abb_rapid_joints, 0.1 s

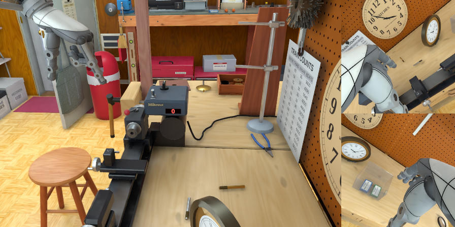R joints 116 37 -65 100 -95 99 -92, 483 68 1163, 0 0 -100, 100 0 0, 104, tips 9 -10 133, 25 112 135, 7 113 135, -11 113 131. L joints -10 87 49 124 91 -94 31, 434 532 1126, -2 1 -100, -100 -3 2, 73, tips 9 10 133, 17 -111 135, 7 -47 80, -11 -44 71. Torso joints 627. Camera 739 -9 1328, -16 88 -45, 99 16 -3
T_ROB_R: MoveAbsJ [116.3,37.4,-65.4,100.4,-94.8,98.5,-92.3], vmax, fine, tool0;
T_ROB_R: g_MoveTo 103.7;
T_ROB_R: Set_thumb [8.8,-9.9,133.1];
T_ROB_R: Set_index [24.9,112.2,134.9];
T_ROB_R: Set_middle [6.5,112.7,135.4];
T_ROB_R: Set_ring [-11.4,113.0,131.4];
T_ROB_L: MoveAbsJ [-9.9,87.5,49.3,124.2,91.0,-93.8,31.1], vmax, fine, tool0;
T_ROB_L: g_MoveTo 72.8;
T_ROB_L: Set_thumb [8.7,10.1,133.0];
T_ROB_L: Set_index [16.7,-110.7,134.8];
T_ROB_L: Set_middle [6.8,-47.0,80.3];
T_ROB_L: Set_ring [-11.2,-43.8,71.1];
Set_torso [627.2];

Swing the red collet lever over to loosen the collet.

T_ROB_L: MoveAbsJ [-12.1,85.7,47.3,122.0,85.4,-93.4,28.4], vmax, fine, tool0;
T_ROB_L: g_MoveTo 72.7;
T_ROB_L: Set_thumb [8.8,9.9,133.1];
T_ROB_L: Set_index [16.5,-112.5,134.8];
T_ROB_L: Set_middle [6.8,-46.7,80.4];
T_ROB_L: Set_ring [-11.1,-43.8,71.0];
